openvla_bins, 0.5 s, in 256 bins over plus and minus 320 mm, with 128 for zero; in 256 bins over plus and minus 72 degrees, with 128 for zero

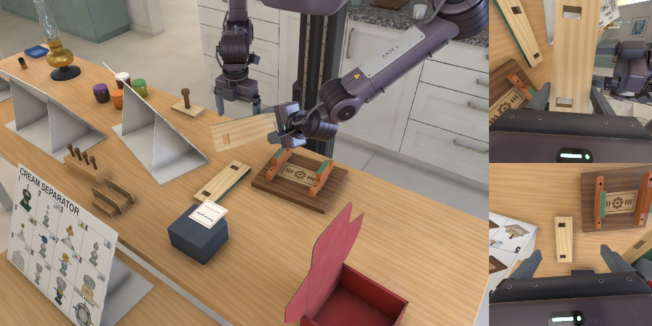R -18 -134 1128, 4 76 65, 86 31 -41, 109. L 68 -104 1066, -49 -8 87, -22 -95 -22, 70. Base. Camera 1666, -4 -76 -65

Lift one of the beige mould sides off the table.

128 128 128 128 128 128 255 109 149 136 134 134 147 138 128 128 128
